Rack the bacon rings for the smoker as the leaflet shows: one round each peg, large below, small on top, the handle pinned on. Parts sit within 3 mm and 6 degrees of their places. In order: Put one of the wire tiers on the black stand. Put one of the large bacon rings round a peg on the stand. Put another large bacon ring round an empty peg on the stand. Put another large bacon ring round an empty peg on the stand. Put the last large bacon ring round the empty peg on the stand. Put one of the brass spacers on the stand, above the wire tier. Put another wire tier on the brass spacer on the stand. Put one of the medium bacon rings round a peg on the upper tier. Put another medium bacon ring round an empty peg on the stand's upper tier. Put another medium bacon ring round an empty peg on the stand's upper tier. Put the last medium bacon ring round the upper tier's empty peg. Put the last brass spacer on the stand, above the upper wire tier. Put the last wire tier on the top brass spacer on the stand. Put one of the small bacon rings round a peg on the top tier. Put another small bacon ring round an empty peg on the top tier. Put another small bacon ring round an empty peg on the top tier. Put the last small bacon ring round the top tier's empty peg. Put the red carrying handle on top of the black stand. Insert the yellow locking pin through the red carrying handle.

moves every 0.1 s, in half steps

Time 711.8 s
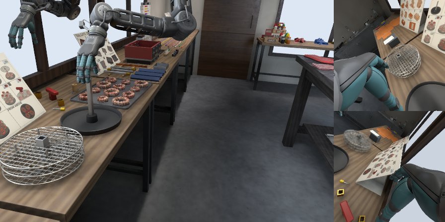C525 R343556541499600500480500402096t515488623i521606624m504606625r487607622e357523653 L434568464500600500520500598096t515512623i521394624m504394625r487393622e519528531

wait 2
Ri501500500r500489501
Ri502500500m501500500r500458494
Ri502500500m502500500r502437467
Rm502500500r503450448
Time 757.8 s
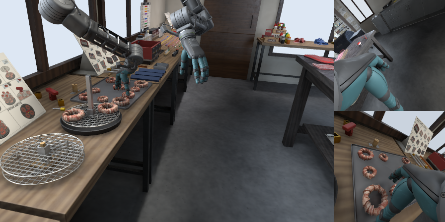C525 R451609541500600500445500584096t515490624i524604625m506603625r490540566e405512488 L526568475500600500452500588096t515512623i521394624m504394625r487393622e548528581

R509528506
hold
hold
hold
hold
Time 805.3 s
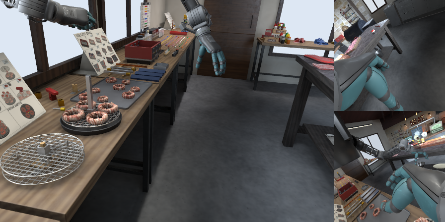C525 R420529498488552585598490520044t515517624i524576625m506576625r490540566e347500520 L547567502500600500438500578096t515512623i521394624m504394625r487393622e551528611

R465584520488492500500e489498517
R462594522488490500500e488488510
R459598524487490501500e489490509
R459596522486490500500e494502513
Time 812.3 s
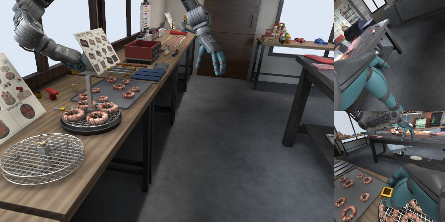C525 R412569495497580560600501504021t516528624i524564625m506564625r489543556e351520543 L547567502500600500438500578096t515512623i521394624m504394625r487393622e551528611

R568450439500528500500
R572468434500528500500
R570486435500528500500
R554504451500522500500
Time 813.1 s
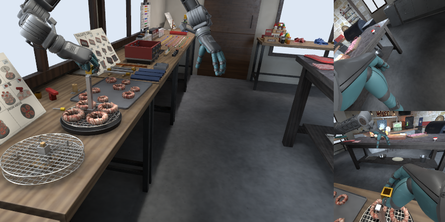C525 R430565479512580559598500480021t516528624i524564625m506564625r489543556e360525533 L547567502500600500438500578096t515512623i521394624m504394625r487393622e551528611

hold
hold
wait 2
R497500499
hold
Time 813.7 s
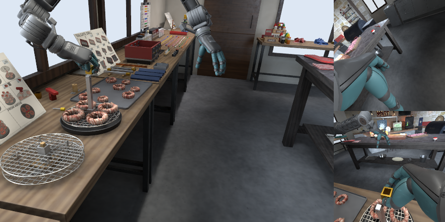C525 R430565479512580559598500480021t516528624i524564625m506564625r489543556e360525533 L547567502500600500438500578096t515512623i521394624m504394625r487393622e551528611

hold
hold
R492502513502500499500
R482504528
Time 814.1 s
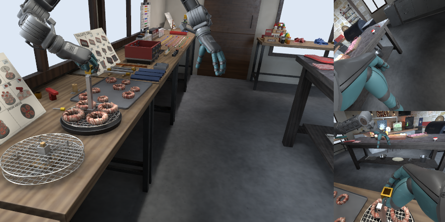C525 R428566481513580559598500480021t516528624i524564625m506564625r489543556e360524534 L547567502500600500438500578096t515512623i521394624m504394625r487393622e551528611

R477506534503498498500
R481504529
R489508517
R497514507
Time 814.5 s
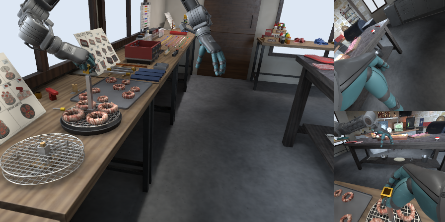C525 R425567486513579560598499480021t516528624i524564625m506564625r489543556e357524539 L547567502500600500438500578096t515512623i521394624m504394625r487393622e551528611

R500520500
R502524499
R500540500
R500558500
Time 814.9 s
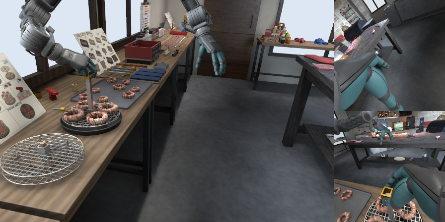C525 R425574486513579560598499481021t516528624i524564625m506564625r489543556e358525539 L547567502500600500438500578096t515512623i521394624m504394625r487393622e551528611

R500584500499500498500
R500602500
R501610502
R503606501t501517495m500493498
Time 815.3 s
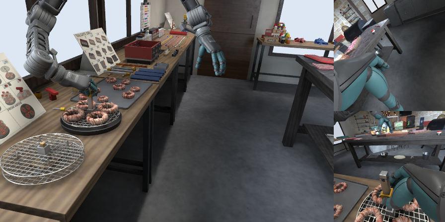C525 R425595486513578561598498481021t516528624i524564626m506564625r489543556e365530538 L547567502500600500438500578096t515512623i521394624m504394625r487393622e551528611

R502586499
R500560500
R500530500
R500510500
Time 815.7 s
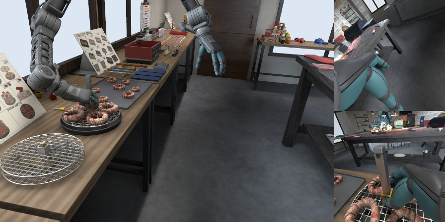C525 R425606486513579560598498481021t515528624i524564626m507564626r489543556e370533536 L547567502500600500438500578096t515512623i521394624m504394625r487393622e551528611

hold
R500500500
Rt501513496i499493498m499494497
Rt500504499i500498499m500498499
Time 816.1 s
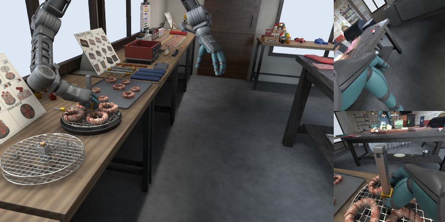C525 R425606486513579560598498481021t515528624i524564625m506564625r489543556e371533536 L547567502500600500438500578096t515512623i521394624m504394625r487393622e551528611

R500498500t500499500i500501500m500501500
R500496500t500497500i500503500m500503500
R498492497t500496500i500505500m500505500
R496478483500502500500t500489500i500512500m500512500r500498504
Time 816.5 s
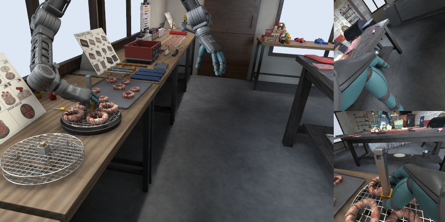C525 R425605486513579560598499480030t515524624i524568625m507569626r489543556e370533536 L547567502500600500438500578096t515512623i521394624m504394625r487393622e551528611

R492464469500504500500t500492500i500510500m500510500r500499505
R484466453500514500500t500495500i499506500m500506500r500500506
R476478444501526502500r501499506
R473492444501534502500
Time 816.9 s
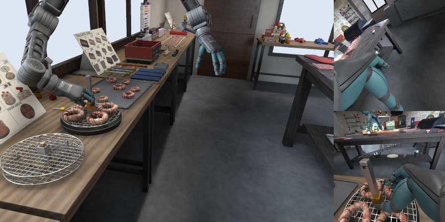C525 R422599476520579558595499468045t515517624i523577626m507577626r490541564e369531534 L547567502500600500438500578096t515512623i521394624m504394625r487393622e551528611

R474498445500536500500r500499503
R475500447500538500500
R476500449500538500500r500500501
R475500450498536501500
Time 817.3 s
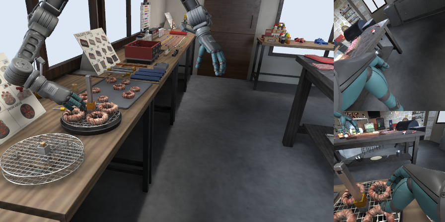C525 R417599465535579551583499444045t515517624i523577626m507577626r490540566e369531534 L547567502500600500438500578096t515512623i521394624m504394625r487393622e551528611

R473500448498536501500
R475500447499536503500
R475500447501536502500
R475500447500536500500
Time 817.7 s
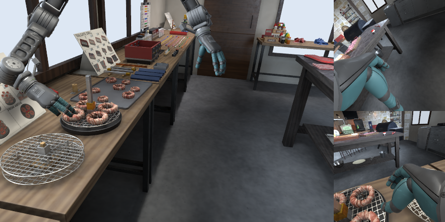C525 R412598453546579540566500425045t515517624i523577625m507577626r490540566e369531534 L547567502500600500438500578096t515512623i521394624m504394625r487393622e551528611

R476500449500536500500
R476500449498538501500
R476500449499538503500
R476500449501536502500
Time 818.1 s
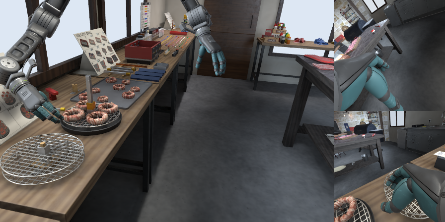C525 R408598442555579527544500410045t515517624i523577626m507577626r490540566e370532535 L547567502500600500438500578096t515512623i521394624m504394625r487393622e551528611

R478498448500536500500
R478498448498536501500
R477500450499536503500
R476500449501536502500
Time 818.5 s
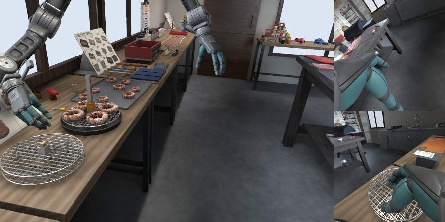C525 R403598431559579512520500402045t515517624i523577625m507577626r490540566e371533534 L547567502500600500438500578096t515512623i521394624m504394625r487393622e551528611

R476500449500536500500
R478500448498536501500
R479502449498538501500e505498490
R480506451501536502500
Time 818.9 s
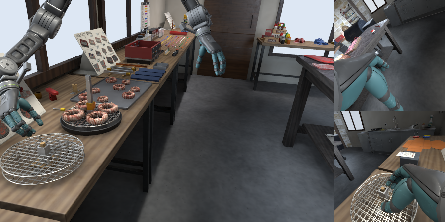C525 R399598420561579496494500400045t515517624i523577626m507577626r490540566e373533531 L547567502500600500438500578096t515512623i521394624m504394625r487393622e551528611

R479512454501532502500
R487526468500522500500
R496536486498512501500
R501528497
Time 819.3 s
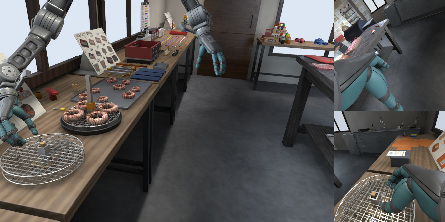C525 R396604414559580488480500402045t515517624i523577625m507577626r490540566e377532527 L547567502500600500438500578096t515512623i521394624m504394625r487393622e551528611

hold
hold
hold
R515508497
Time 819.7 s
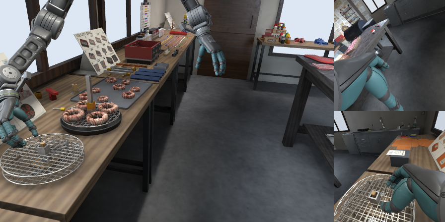C525 R396604414559580488480500402045t515517624i523577625m507577626r490540566e378533527 L547567502500600500438500578096t515512623i521394624m504394625r487393622e551528611

R532516494502502499500
R544520491
R542522492
R533522493
